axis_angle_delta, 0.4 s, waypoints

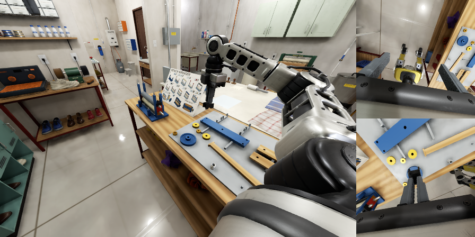R 395 -481 261, -1 0 -100, -94 33 1, 8. L 403 16 531, 0 0 -100, 0 -100 0, 110. Base. Head -40 34. Camera 108 -57 493, 63 -53 -56, -64 -77 0

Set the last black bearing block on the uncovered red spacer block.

right position: 7.2 5.0 2.6; rotation: 0.00 -0.01 1.00 15.8; gripper: 0.5
left position: 0.0 0.0 0.0
base: 0.0 0.0 0.0
